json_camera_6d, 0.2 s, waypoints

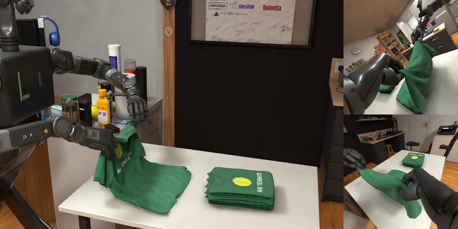R -229 110 1354, 9 48 87, 100 -7 -7, 0, tips 15 46 121, 19 59 126, 3 56 124, -12 52 122, -28 53 109. L -151 37 1575, 13 95 -30, -17 32 93, 0, tips 15 -46 122, 24 -58 126, 4 -55 125, -12 -50 122, -27 -51 109. Base. Camera 1531, 0 -95 -32
{"right": {"position": [-0.229, 0.110, 1.354], "rotation": [-0.032, -0.873, 0.486, 0.995, -0.073, -0.066], "gripper": 0.000, "thumb": [0.015, 0.046, 0.121], "index": [0.019, 0.059, 0.126], "middle": [0.003, 0.056, 0.124], "ring": [-0.012, 0.052, 0.122], "little": [-0.028, 0.053, 0.109]}, "left": {"position": [-0.151, 0.037, 1.575], "rotation": [-0.977, 0.072, -0.202, -0.169, 0.319, 0.933], "gripper": 0.000, "thumb": [0.015, -0.046, 0.122], "index": [0.024, -0.058, 0.126], "middle": [0.004, -0.055, 0.125], "ring": [-0.012, -0.050, 0.122], "little": [-0.027, -0.051, 0.109]}, "base": [0.000, 0.000, 0.000]}

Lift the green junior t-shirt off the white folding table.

{"right": {"position": [-0.244, 0.127, 1.366], "rotation": [-0.039, -0.863, 0.504, 0.997, -0.064, -0.033], "gripper": 0.000, "thumb": [0.018, 0.066, 0.111], "index": [0.020, 0.040, 0.118], "middle": [0.005, 0.050, 0.122], "ring": [-0.012, 0.052, 0.122], "little": [-0.028, 0.053, 0.109]}, "left": {"position": [-0.166, 0.053, 1.585], "rotation": [-0.980, 0.062, -0.187, -0.161, 0.295, 0.942], "gripper": 0.000, "thumb": [0.018, -0.068, 0.110], "index": [0.020, -0.039, 0.118], "middle": [0.005, -0.047, 0.122], "ring": [-0.012, -0.051, 0.122], "little": [-0.027, -0.051, 0.109]}, "base": [0.000, 0.000, 0.000]}
